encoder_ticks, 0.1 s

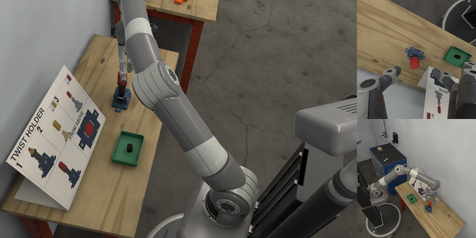R joints 1 48 -64 67 9 106 144, 596 -361 1056, 0 0 -100, -57 82 -1, 78, tips 0 -52 176, 30 117 164, 0 50 178, -30 121 160. Torso joints 686. Base. Camera 172 522 1917, 12 -63 -77, -92 -37 15
2064,2597,1316,2805,2146,3260,3692,78,0,-52,176,30,117,164,0,50,178,-30,121,160,686,0,0,2048

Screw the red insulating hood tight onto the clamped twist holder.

2059,2557,1304,2840,2114,3268,3663,80,0,-53,176,30,124,157,0,51,178,-30,125,157,686,0,0,2048
